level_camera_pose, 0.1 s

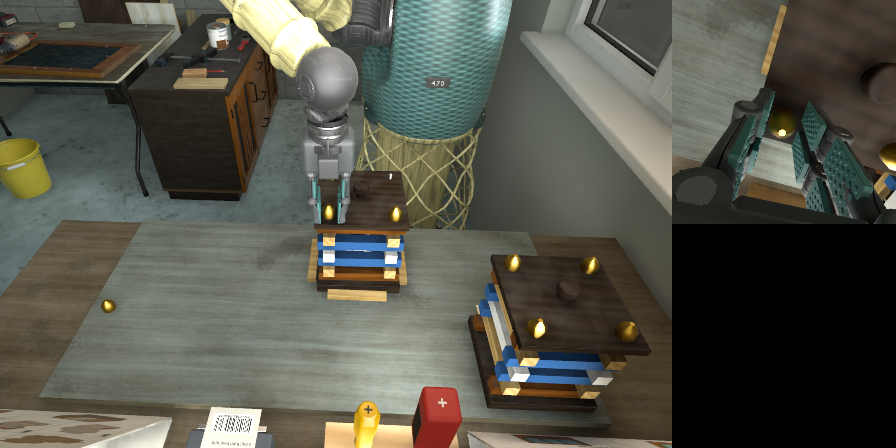R -11 468 568, 0 100 0, 100 0 1, 30. Base. Camera 1514, 0 67 74, 100 0 0
R497617392500600500600500501030 B500500500

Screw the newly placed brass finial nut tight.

R497617392501600500597499526000
